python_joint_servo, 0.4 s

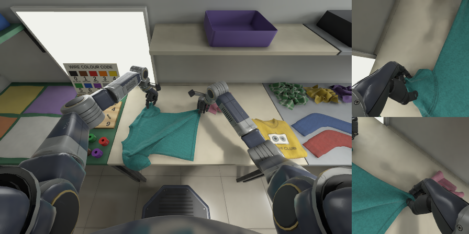R joints 28 44 -57 76 30 -80 30, 563 -139 798, -26 9 -96, 97 0 -26, 0, tips 17 47 121, 21 59 126, 4 55 124, -13 53 122, -28 54 109. L joints 13 71 -80 33 74 -70 -13, 624 158 786, -38 24 -89, -75 49 45, 22, tips 15 -21 124, 15 -73 125, 6 -43 74, -10 -40 66, -21 -39 60. Torso joints 551. Base. Head 0 55. Camera 107 0 1401, 57 0 -82, 0 -100 0
right.servo_j([0.489, 0.776, -0.988, 1.330, 0.525, -1.395, 0.530])
right.gripper.move(0.000)
right.move_thumb(0.017, 0.047, 0.121)
right.move_index(0.021, 0.059, 0.126)
right.move_middle(0.004, 0.055, 0.124)
right.move_ring(-0.013, 0.053, 0.122)
right.move_little(-0.028, 0.054, 0.109)
left.servo_j([0.235, 1.244, -1.403, 0.584, 1.294, -1.214, -0.234])
left.gripper.move(0.022)
left.move_thumb(0.015, -0.021, 0.124)
left.move_index(0.015, -0.073, 0.125)
left.move_middle(0.006, -0.043, 0.074)
left.move_ring(-0.010, -0.040, 0.066)
left.move_little(-0.021, -0.039, 0.060)
torso.move(0.551)
base.move(0.000, 0.000, 0.000)
head.move(0.002, 0.958)

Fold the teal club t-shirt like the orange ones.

right.move_thumb(0.019, 0.064, 0.113)
right.move_index(0.020, 0.042, 0.119)
right.move_middle(0.004, 0.052, 0.122)
left.servo_j([0.205, 1.247, -1.393, 0.535, 1.300, -1.207, -0.255])
left.gripper.move(0.010)
left.move_thumb(0.016, -0.029, 0.124)
left.move_index(0.016, -0.066, 0.125)
left.move_middle(0.006, -0.044, 0.074)
left.move_ring(-0.010, -0.040, 0.065)
